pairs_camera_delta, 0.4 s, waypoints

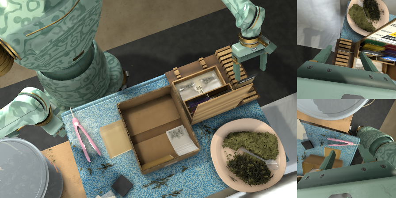R -295 80 970, -2 30 95, -77 -61 18, 72. L 355 -96 1095, 21 74 64, -93 36 -12, 89. Base. Camera 1147, -2 -34 -94

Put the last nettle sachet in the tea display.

R: position x=+0 y=+0 z=+0 rotation rx=+0.1 ry=-0.1 rz=+0.0 | L: position x=+2 y=+13 z=+22 rotation rx=-0.5 ry=+0.4 rz=-0.3 | base forward=+0 left=+0 turn_left=+0.0
